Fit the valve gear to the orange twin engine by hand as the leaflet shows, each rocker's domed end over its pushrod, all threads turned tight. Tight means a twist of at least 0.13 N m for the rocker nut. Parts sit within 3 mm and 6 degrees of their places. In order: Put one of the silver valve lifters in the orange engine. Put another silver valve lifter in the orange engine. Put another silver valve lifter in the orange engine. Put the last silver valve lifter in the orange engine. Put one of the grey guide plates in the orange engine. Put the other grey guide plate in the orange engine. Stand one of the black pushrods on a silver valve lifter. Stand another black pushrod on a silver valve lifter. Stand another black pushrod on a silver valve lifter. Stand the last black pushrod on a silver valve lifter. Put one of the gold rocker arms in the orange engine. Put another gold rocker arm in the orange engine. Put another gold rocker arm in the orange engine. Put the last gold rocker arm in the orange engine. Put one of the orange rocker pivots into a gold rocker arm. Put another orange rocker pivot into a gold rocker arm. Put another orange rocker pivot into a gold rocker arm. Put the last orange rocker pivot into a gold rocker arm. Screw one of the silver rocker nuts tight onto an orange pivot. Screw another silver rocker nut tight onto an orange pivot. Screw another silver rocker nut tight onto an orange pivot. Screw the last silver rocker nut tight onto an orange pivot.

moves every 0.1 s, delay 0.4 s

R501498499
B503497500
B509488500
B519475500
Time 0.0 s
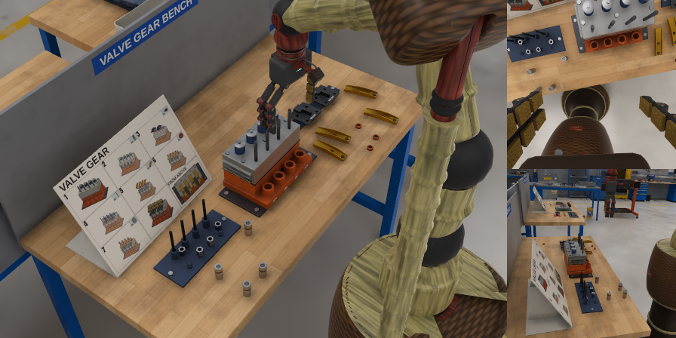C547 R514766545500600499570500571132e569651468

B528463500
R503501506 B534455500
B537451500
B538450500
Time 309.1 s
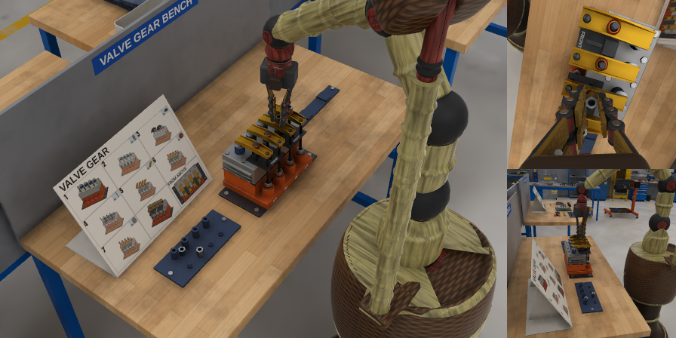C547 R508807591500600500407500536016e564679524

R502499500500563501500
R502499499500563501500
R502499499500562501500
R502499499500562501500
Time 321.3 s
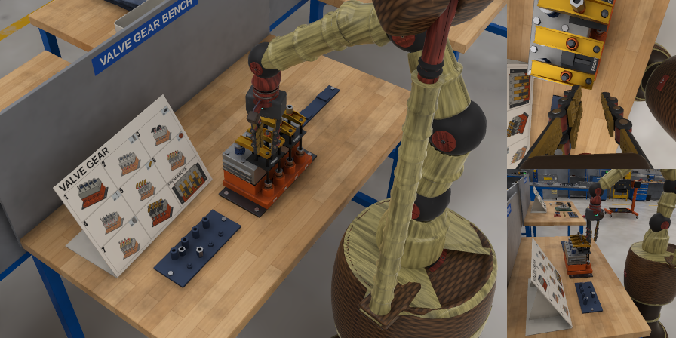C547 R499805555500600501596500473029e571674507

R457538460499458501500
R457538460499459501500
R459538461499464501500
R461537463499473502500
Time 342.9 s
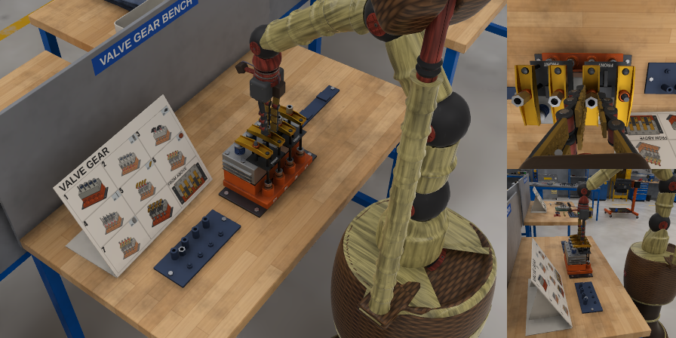C547 R501807580501600500446500416016e563678519

R502499499500480500500
R502499500500457500500
R501498500500442500500
R501498500500438500500
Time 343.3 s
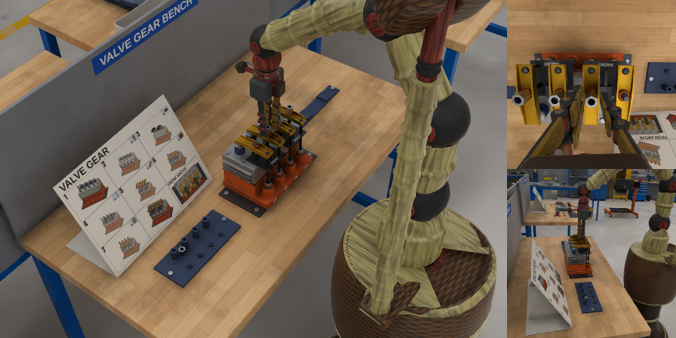C547 R501807580501600500447500415025e563678519

R501498500501437500500
R501499500501437500500
R502499500500437500500
R502498500500437499500
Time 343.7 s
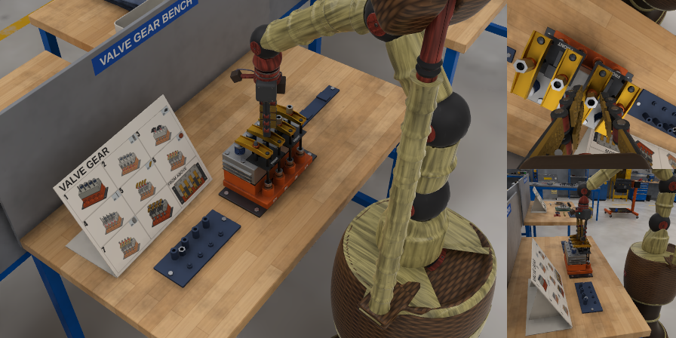C547 R501807580500600500503500400025e563678519

R501498500500437500500
R501498500500437500500
R502499500500437500500
R502499500501436500500
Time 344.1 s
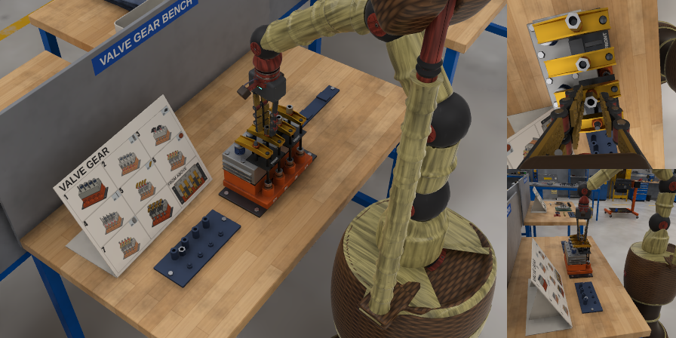C547 R501807580500600500579500438025e563678519

R501499500501437500500
R501498500500437499500
R501498500500437499500
R501499500500437500500
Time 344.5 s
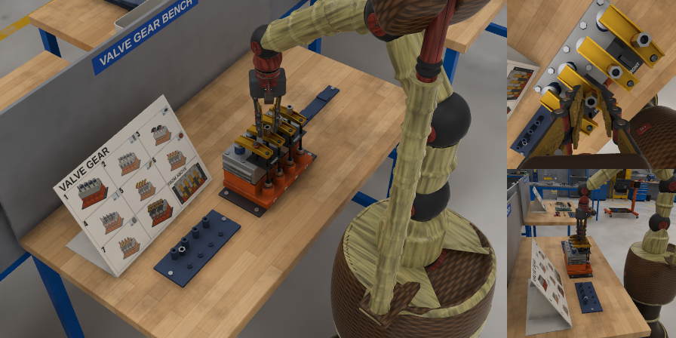C547 R501807580500600500598500521025e563678519

R502499500500437500500
R502498500501437500500
R501498500501437500500
R501498499500437500500
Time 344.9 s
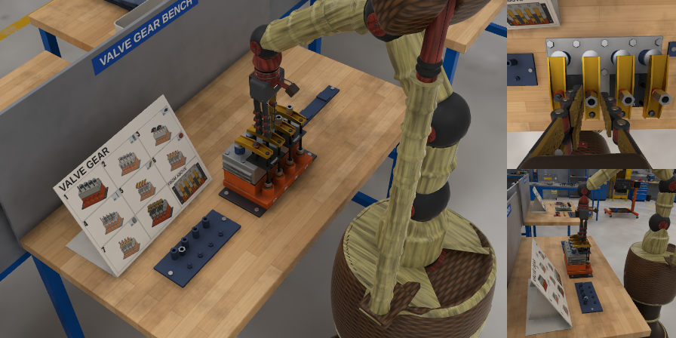C547 R501807580500600500547500588025e563678519

R501499500500437499500
R501499500501437500500
R501499500501437500500
R502498499500438500500
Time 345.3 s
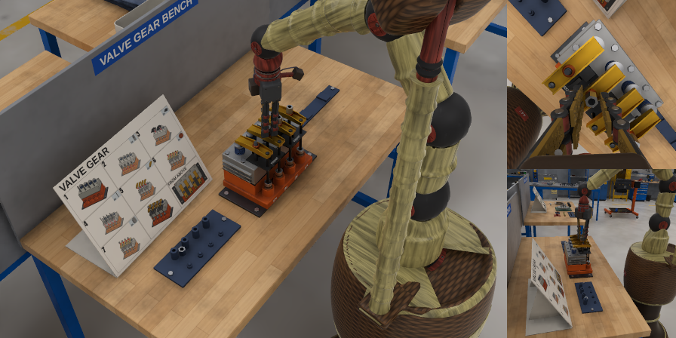C547 R501807580500600500472500596025e563678519

R502498500500456500500
R501498500500480500500
hold
hold
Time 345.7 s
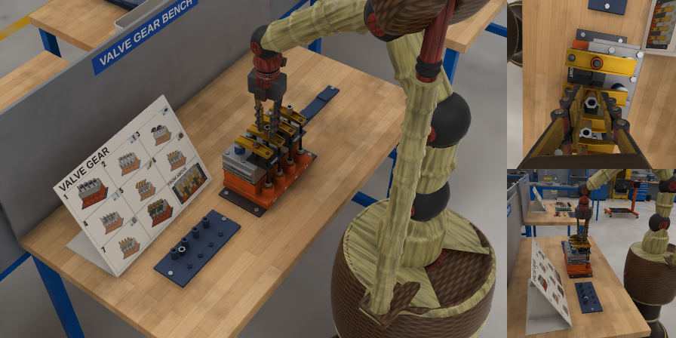C547 R501807580500600500405500530025e563678519

R502499500
hold
hold
hold
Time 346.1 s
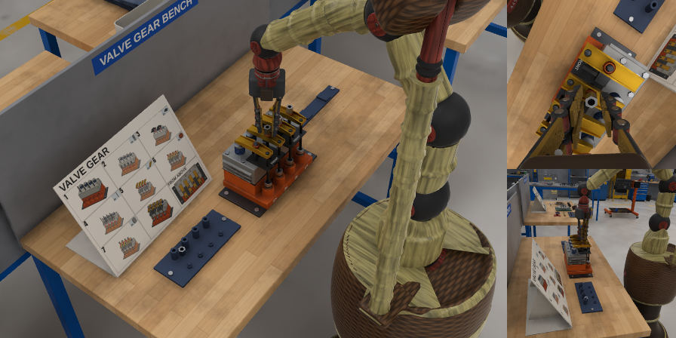C547 R501807580500600500400500502025e563678519

R502499500
hold
hold
hold
R501498499500500500484
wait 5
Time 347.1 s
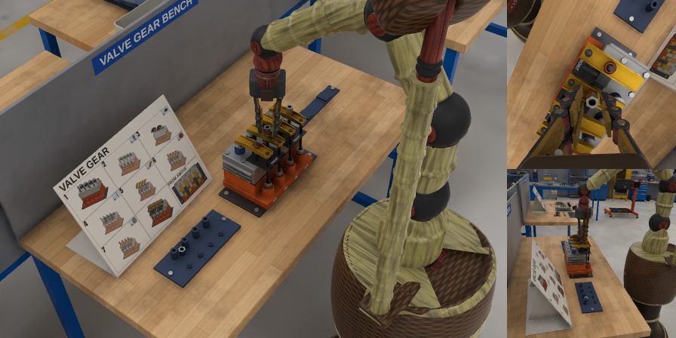C547 R501807580500600500400500503025e563678519

hold
hold
R502499500500509500500
R503499500500531500500
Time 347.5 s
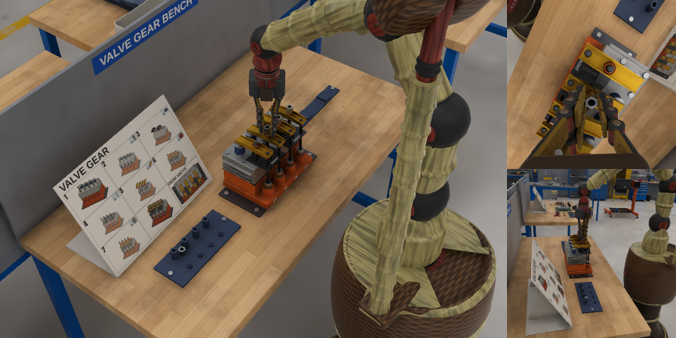C547 R501807580500600500400500503017e563678519

R503499500500551500500
R503499500500561501500
R503499500500564501500
R503499500500564501500
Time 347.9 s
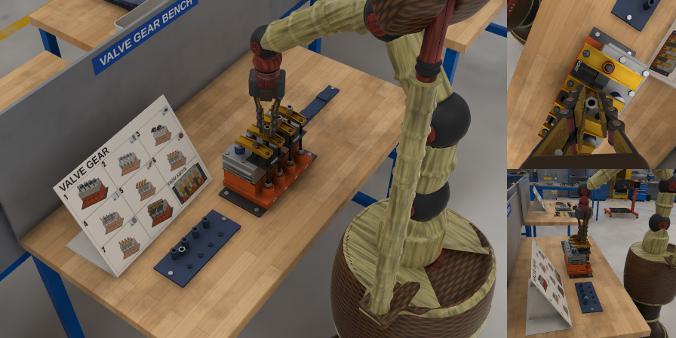C547 R501807580500600500401500511016e563678519

R503499500499564500500
R503499500499564500500
R503499500499564501500
R503499500500563501500
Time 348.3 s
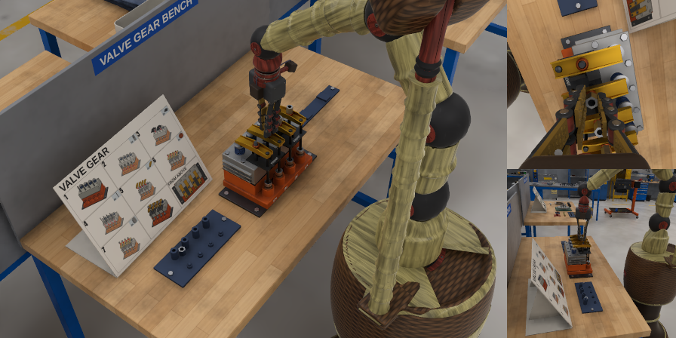C547 R501807580500600500441499581016e564678519

R503499500499563500500
R503499499499564500500
R503499499499564500500
R503499499500564501500
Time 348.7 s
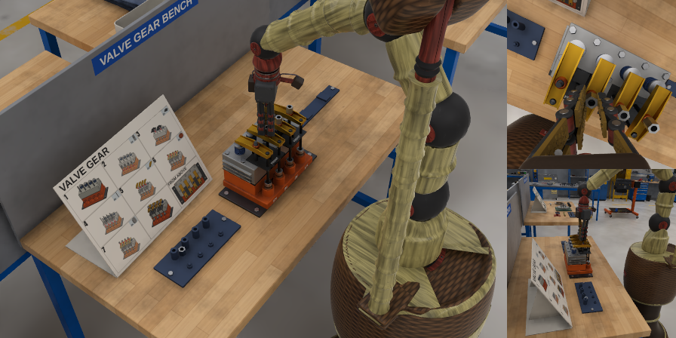C547 R501807580500600500524500597016e563678519

R503499499500563501500
R503499499499563501500
R503499499499564501500
R503499499499564501500
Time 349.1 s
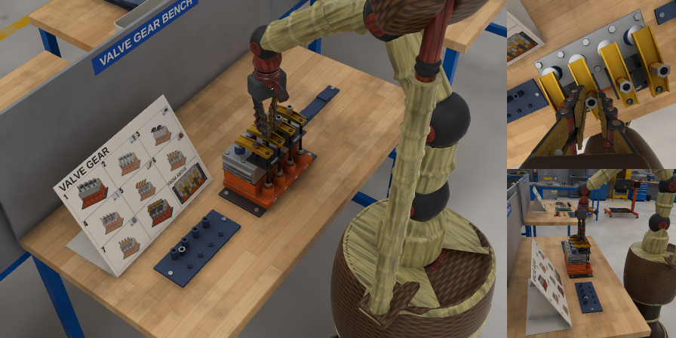C547 R501807580500600500590500544016e563678519

R502499499499564500500
R502498499499564500500
R502498499500564500500
R502498499500563500500
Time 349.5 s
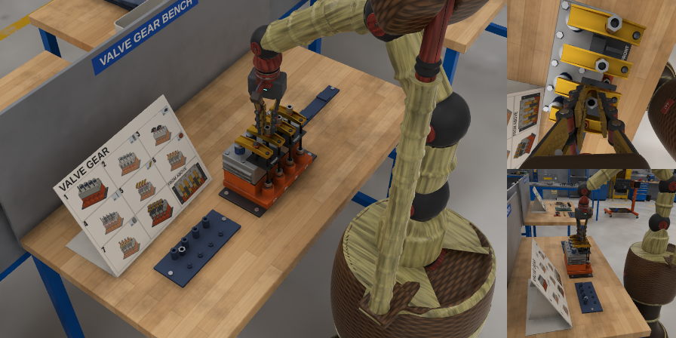C547 R501807580500600500595500470016e563678519

R502499499500563501500
R502499500500564501500
R502499500500555501500
R502498500500532500500
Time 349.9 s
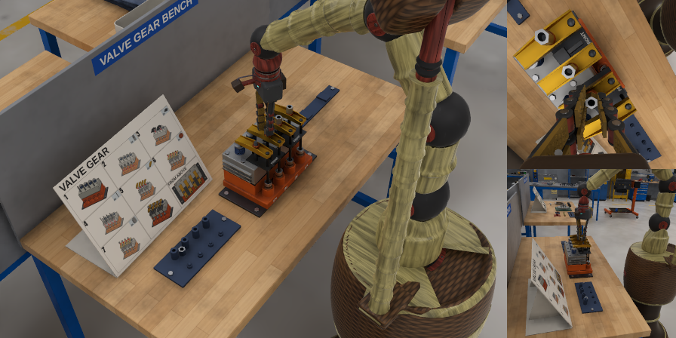C547 R501807580500600500527500404016e563678519

hold
hold
hold
R502498500500500500510
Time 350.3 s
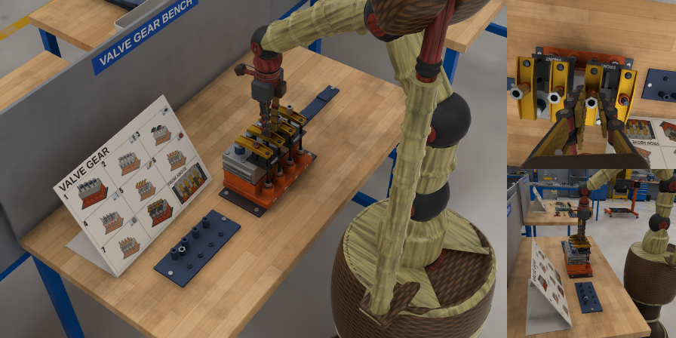C547 R501807580500600500451500413016e563678519

R502498500500500500508
hold
hold
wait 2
R501499500500491500500
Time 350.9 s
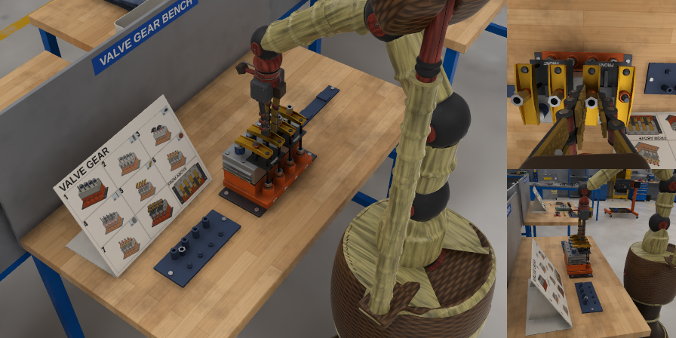C547 R501807580500600500448500415016e563678519

R501499500500469500500
R501498500500448500500
R501498500500439500500
R501498500500437499500
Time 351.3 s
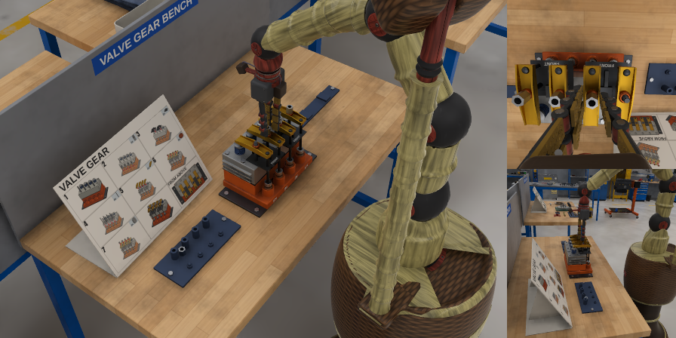C547 R501807580500600500448500415024e563678519

R502498500500437499500
R501498500500437500500
R502498500500437500500
R502498499500437500500
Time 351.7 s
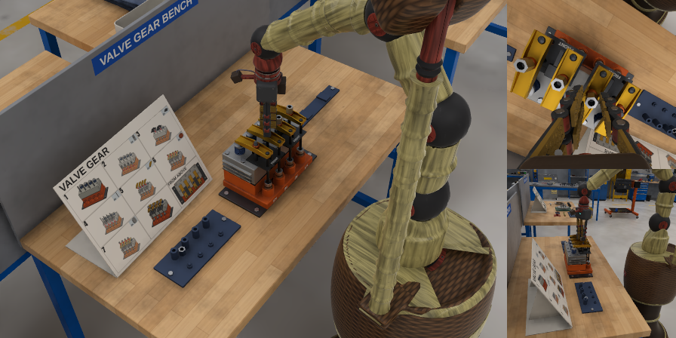C547 R501807580500600500504500400024e563678519

R502498500500437500500
R501498500500437500500
R501498500501437500500
R501498500501437500500
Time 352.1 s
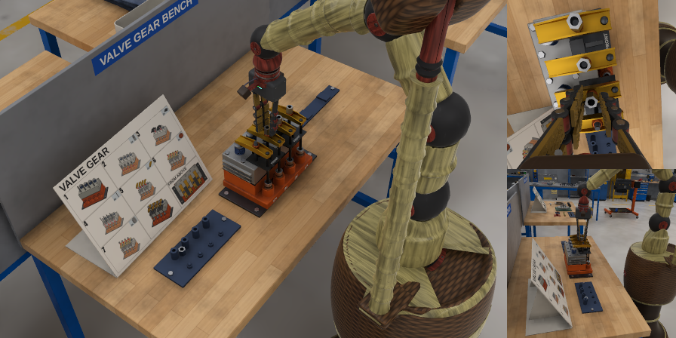C547 R501807580500600500579500439024e563678519

R501498500500437499500
R501498500500437499500
R501499500500437500500
R502499500500437500500
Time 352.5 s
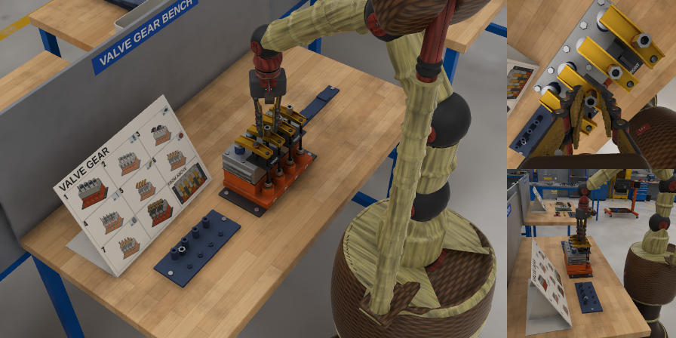C547 R501807580500600500598500522024e563678519

R502498500501437500500
R501498500501437500500
R501498499500437500500
R501498500500437499500
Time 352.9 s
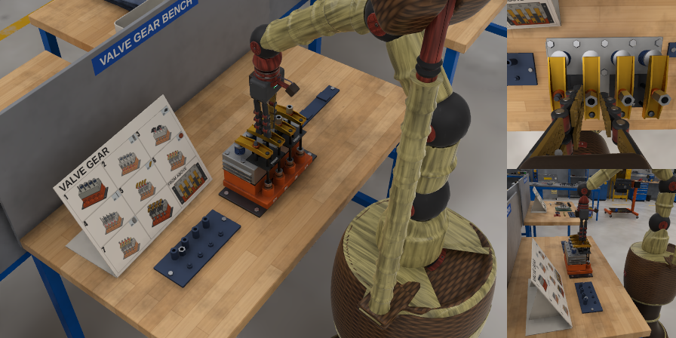C547 R501806580500600500546500589024e563678519

R501498500501437500500
R502498500501437500500
R502498499500437500500
R501498500500446499500
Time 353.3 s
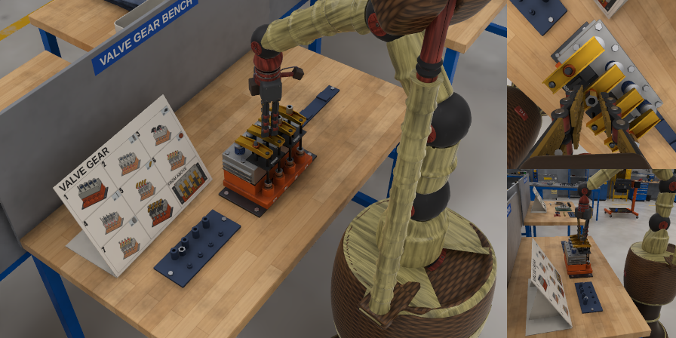C547 R501806580500600500461500592024e563678519

R501499500500468500500
hold
hold
hold
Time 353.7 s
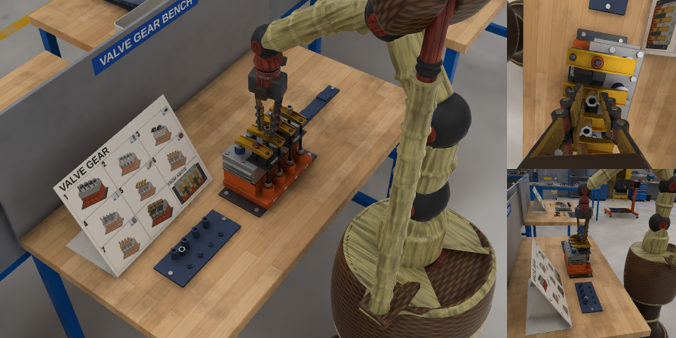C547 R501806580500600500408500540024e564678519

R501498500500500500500
hold
R501498500500500500485
hold
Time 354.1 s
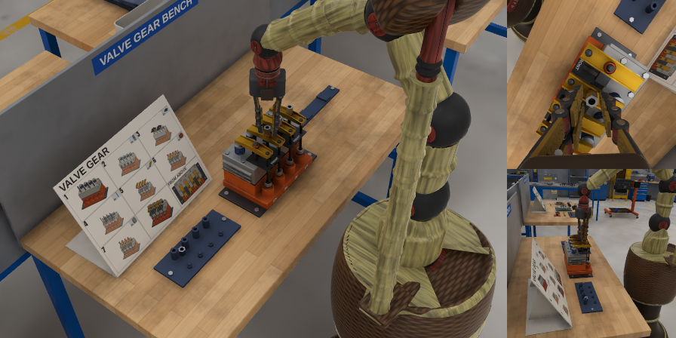C547 R501806580500600500400500502024e563678519

hold
hold
hold
hold
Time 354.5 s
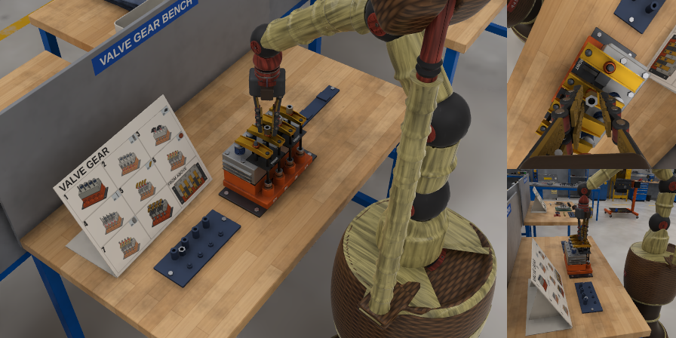C547 R501806580500600500400500502024e563678519

hold
hold
R502499500500509500500
R502499500500531500500
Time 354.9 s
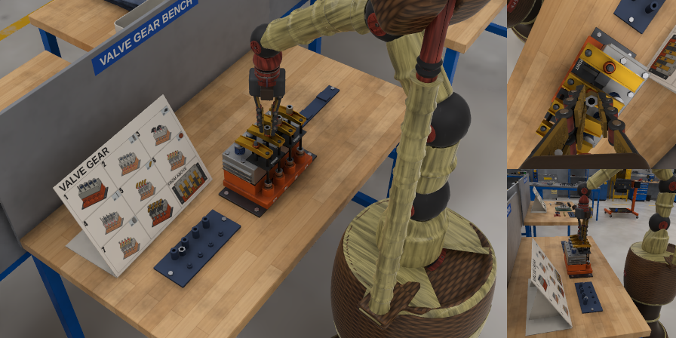C547 R501806580500600500400500502017e563678519

R502499500500552500500
R502499500500562501500
R502499500500563501500
R502499500500563501500
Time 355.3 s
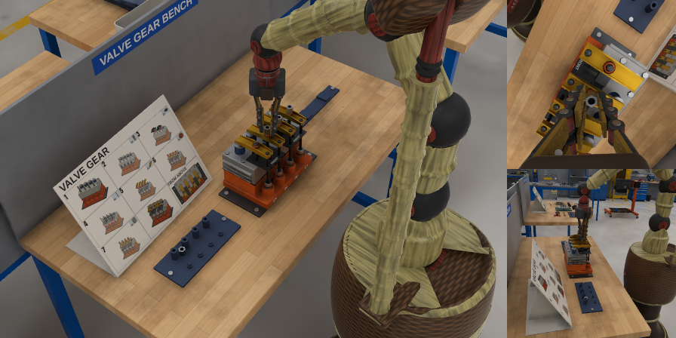C547 R501806580500600500400500505016e563678519

R502499500499563501500
R502499500499563501500
R502499500500563501500
R502499500500563500500
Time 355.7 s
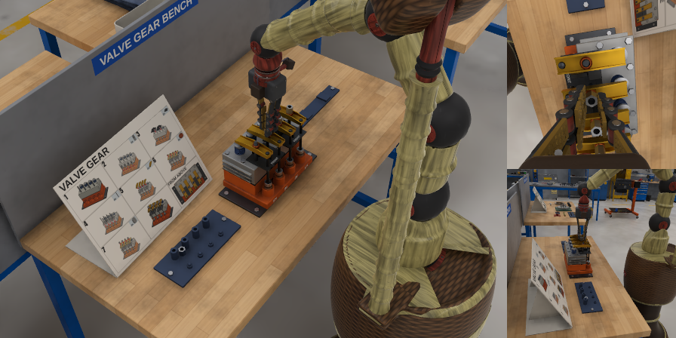C547 R501806580500600500433500574016e564678519

R502499500500563500500
R502499500499563501500
R502499500499563501500
R502499500500563501500
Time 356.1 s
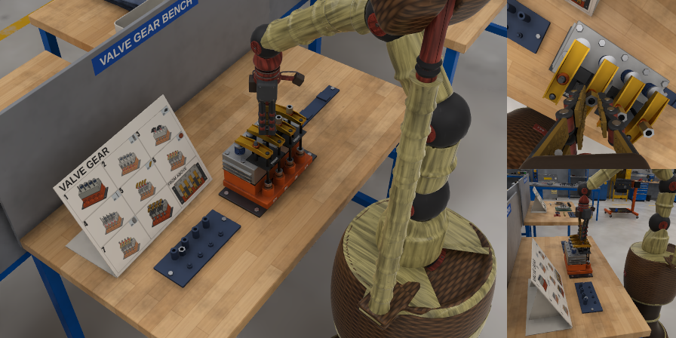C547 R501806580500600500513500599016e564678519

R502499500500563500500
R502499500500563501500
R502499500500563501500
R502499500499564501500
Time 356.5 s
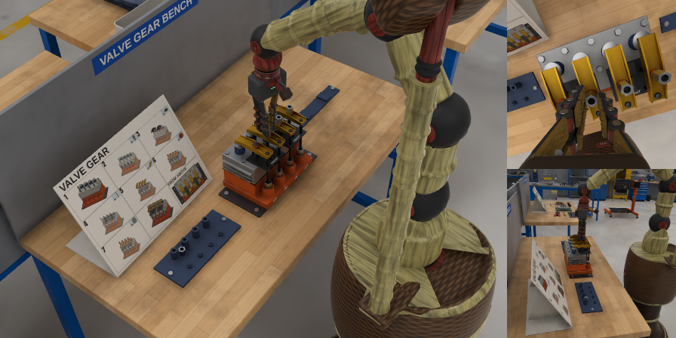C547 R501806580500600500585500553016e563678519

R502499500499564501500
R502499500500563501500
R502499500500563500500
R502499500500563500500
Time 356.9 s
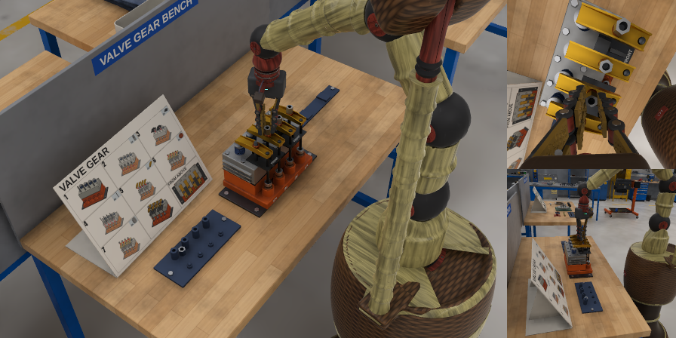C547 R501806580500600500595500470016e563678519

R502499500500563501500
R502499500500563501500
R502499500500554501500
R502499500500532500500
